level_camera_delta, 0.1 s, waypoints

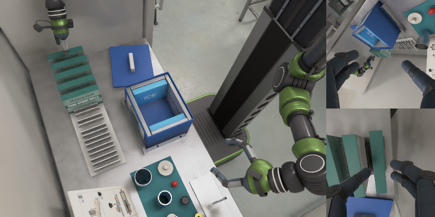R -324 818 671, -16 99 2, -42 -8 90, 33, tips 0 -26 146, 12 25 147, -12 25 147. L 237 700 203, -57 56 59, -47 36 -80, 74, tips 0 46 146, 12 -45 147, -12 -45 147. Base. Camera 1823, 8 89 45, 100 -9 0

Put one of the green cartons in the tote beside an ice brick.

R499500499502500501501t500500500i500500500m500500500 L500500499500500500500t500500500i500500500m500500500 B501500500
